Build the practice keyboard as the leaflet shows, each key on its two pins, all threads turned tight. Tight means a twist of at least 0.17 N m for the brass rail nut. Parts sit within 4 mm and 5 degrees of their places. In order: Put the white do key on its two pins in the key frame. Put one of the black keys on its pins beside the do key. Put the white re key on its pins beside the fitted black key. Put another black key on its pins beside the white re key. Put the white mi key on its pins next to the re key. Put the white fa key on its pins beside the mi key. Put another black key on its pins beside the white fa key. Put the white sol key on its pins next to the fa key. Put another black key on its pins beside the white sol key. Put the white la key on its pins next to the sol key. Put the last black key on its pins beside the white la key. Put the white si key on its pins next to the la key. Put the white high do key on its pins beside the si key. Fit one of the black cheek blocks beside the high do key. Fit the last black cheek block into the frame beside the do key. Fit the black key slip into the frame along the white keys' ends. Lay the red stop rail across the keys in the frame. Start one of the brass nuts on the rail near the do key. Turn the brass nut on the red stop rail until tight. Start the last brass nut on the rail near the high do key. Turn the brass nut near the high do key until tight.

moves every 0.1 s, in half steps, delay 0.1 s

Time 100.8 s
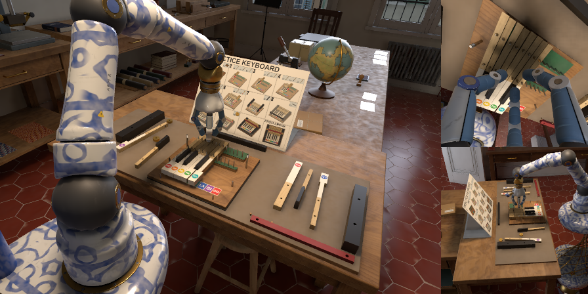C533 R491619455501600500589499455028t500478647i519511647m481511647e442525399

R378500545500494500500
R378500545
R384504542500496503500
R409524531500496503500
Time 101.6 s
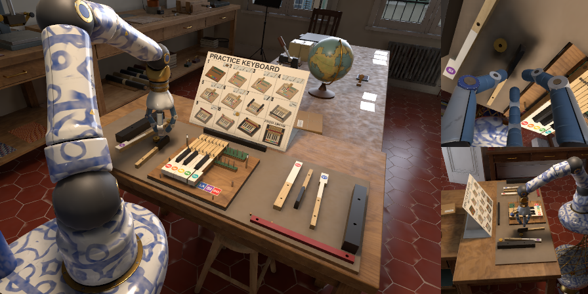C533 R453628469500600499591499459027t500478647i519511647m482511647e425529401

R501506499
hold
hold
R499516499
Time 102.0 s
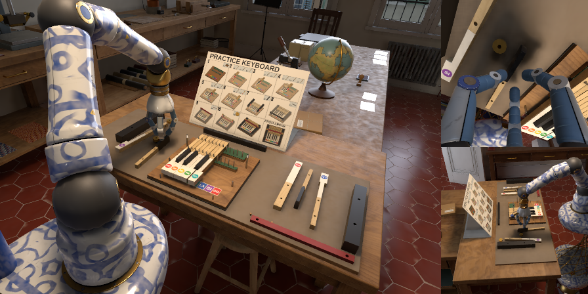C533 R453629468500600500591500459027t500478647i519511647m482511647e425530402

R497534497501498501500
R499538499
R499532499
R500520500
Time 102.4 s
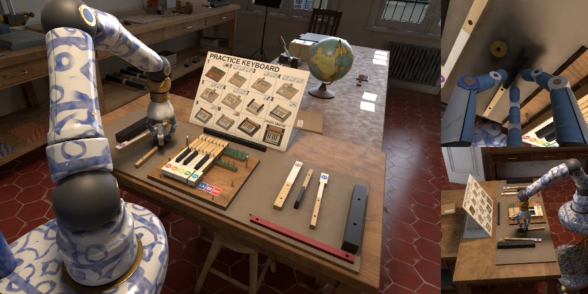C533 R453636468499600500591501459027t500478647i519511647m482511647e425531404

hold
R500500500
hold
Rt500510500i496498500m503498500
Rt500512500
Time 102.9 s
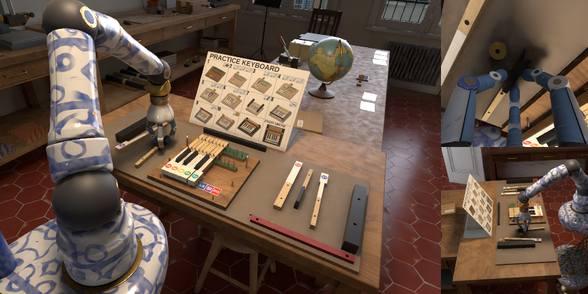C533 R453638468499600500591501459027t500478647i519511647m482511647e425532405

Ri497498500
Rt500507499m502498500
Rt500509497i498496499m503497499
Rt500512495i497494498m505495498
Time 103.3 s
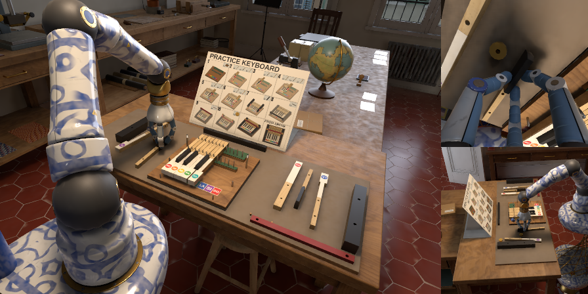C533 R453637468499600500591501459019t500487648i516511647m484510647e425532405

Rt500514494i496493497m505493497
Rt500515492i495491496m506491495
Rt500516491i494489495m506489495
Rt500516490i494487495m506488494
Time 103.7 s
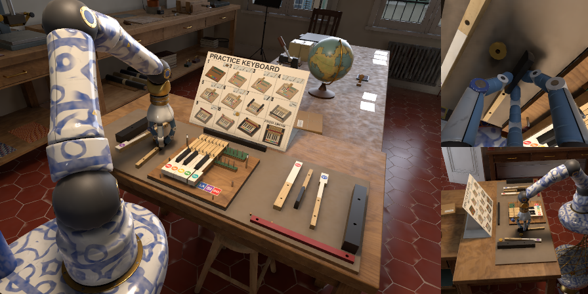C533 R453637468499600500591501459016t500489648i516511647m485511647e425532405

hold
hold
hold
R500482500
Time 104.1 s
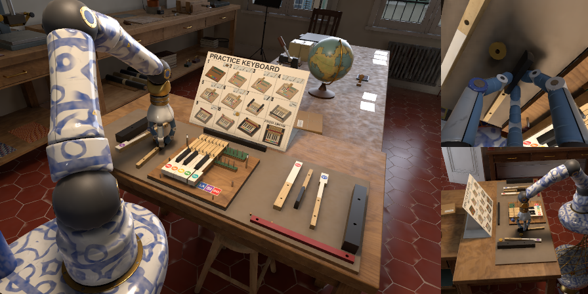C533 R453638468499600500591501459015t500489647i515510647m486510646e425532405

R500460500
R501430499
R503414497500494500500
R516428487499468499500e513472468
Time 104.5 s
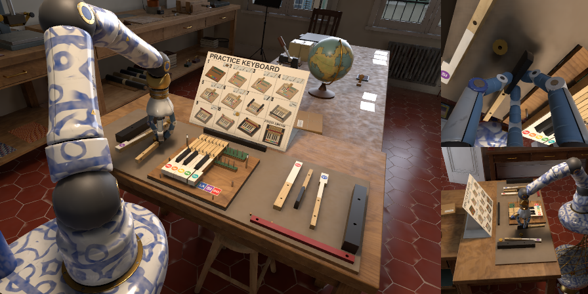C533 R453629468499600500591501459015t500488647i515510647m486510646e425529401

R531456475499438499500e523476472
R543480469500420500500
R547492465500410500500
R545498463499406499500
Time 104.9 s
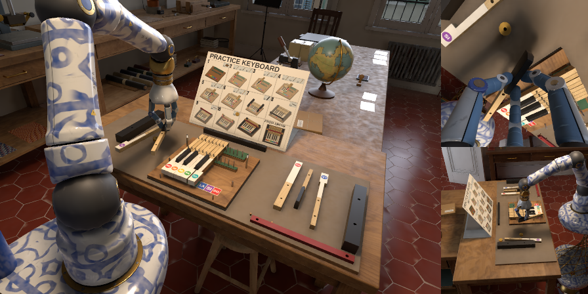C533 R459619464500600501600500497015t500488647i515510647m486510646e430523395

R545500463497406500500
R545500463497408500500
R547500462500406500500
R545498463500406500500
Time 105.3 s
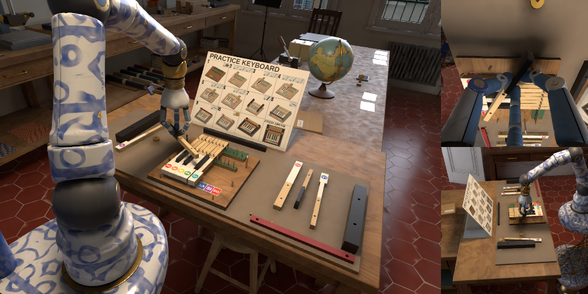C533 R468619456500600499579500562015t500488647i515510647m486510646e438519390

R548498463499406499500
R547500462499406499500
R545498463500408500500
R545498463500408500500
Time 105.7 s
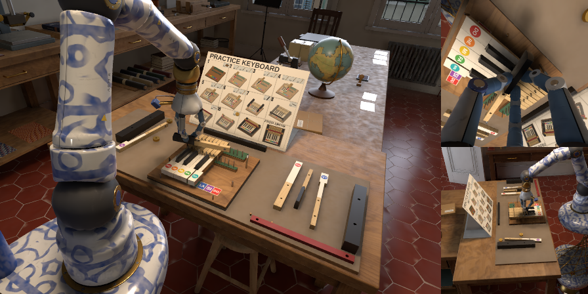C533 R478619448501600500520500598015t500488647i515510647m486510646e445517384

R547498462500406497500
R547500462500406497500
R545500463501406499500
R544500465500410500500
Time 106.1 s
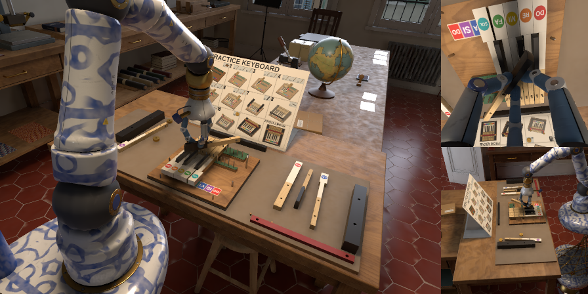C533 R488619440501600501453500588015t500488647i515510647m486510646e450515379

R540502469499420499500
R526510480499446499500
R510518490500474500500e501502507
R504514496
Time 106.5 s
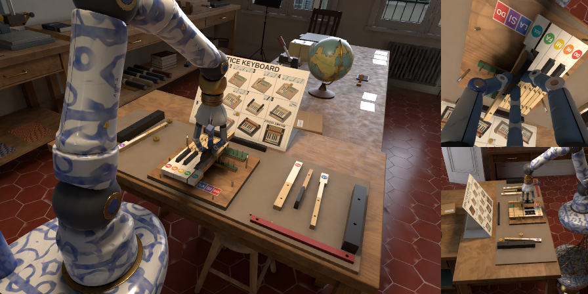C533 R496620433500600501414500550015t500488647i515510647m486510646e454515377

hold
R500500500
hold
hold
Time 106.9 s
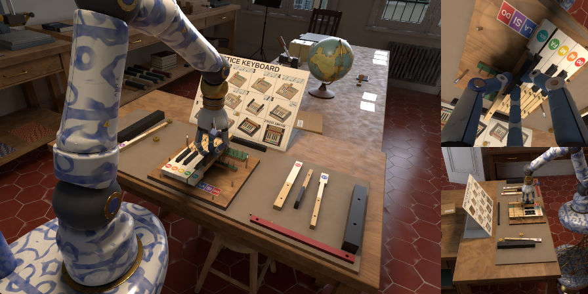C533 R497622433500600501412500547015t500488647i515510647m486510646e454515378

hold
R503508500
R503516500501502501500
R501516501
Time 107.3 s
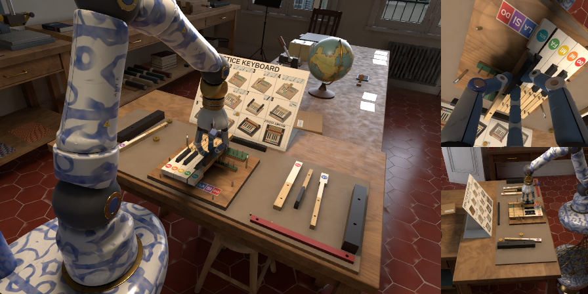C533 R497622433500600501412500547015t500488647i515510647m486510646e454515378

R500510500
R500508500
R500510500
R500512500
